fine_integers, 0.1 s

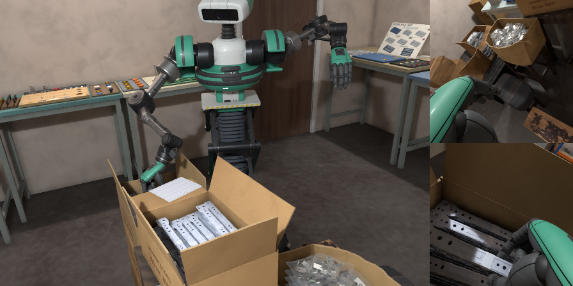R 568 -343 784, 19 8 -98, 28 -96 -3, 10, tips 15 28 124, 15 62 125, 6 43 65, -10 41 57, -22 41 52. L 321 398 1110, -1 0 -100, -98 17 1, 96, tips 15 12 123, 21 -106 124, 4 -106 125, -13 -107 122, -28 -104 102. Base. Camera 1702 -146 1483, -92 3 -40, 6 100 -5
56807,-34255,78357,-30377,-4343,-3103,1011,1486,2786,12416,1540,6247,12477,649,4347,6455,-971,4095,5695,-2153,4078,5181,32120,39780,110958,20166,-24002,-95,9600,1511,1200,12309,2106,-10569,12422,400,-10623,12529,-1251,-10687,12155,-2813,-10440,10220,0,0,0

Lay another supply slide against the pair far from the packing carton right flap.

56505,-34162,82749,-30465,-4373,-3135,0,1891,6038,11067,2106,3201,11033,647,4447,6304,-975,4151,5635,-2117,4082,5171,32071,39805,110928,20166,-24004,-86,9600,1511,1200,12309,2106,-10569,12422,400,-10623,12529,-1251,-10687,12155,-2813,-10440,10220,-7,0,0
